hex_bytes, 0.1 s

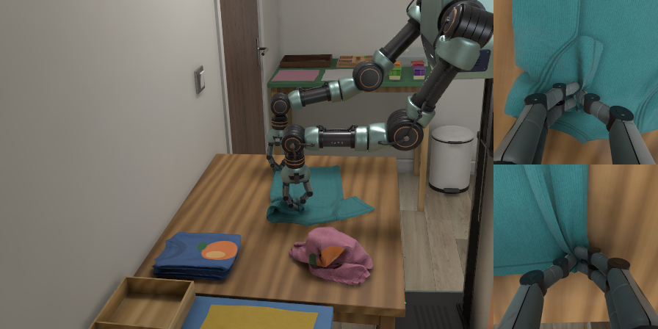R 62 836 1916, -6 100 -3, -99 -6 10, 0, tips 0 -7 146, 12 6 147, -12 6 147. L 104 833 1600, 2 99 14, 100 -2 1, 0, tips 0 8 145, 12 -3 147, -12 -5 147. Base. Camera 861, -3 39 92, 100 7 0

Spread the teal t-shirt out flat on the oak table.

800800800800800800FF4800800800800800800800800800800800800800800800FFF800800800800800800800800800800800800
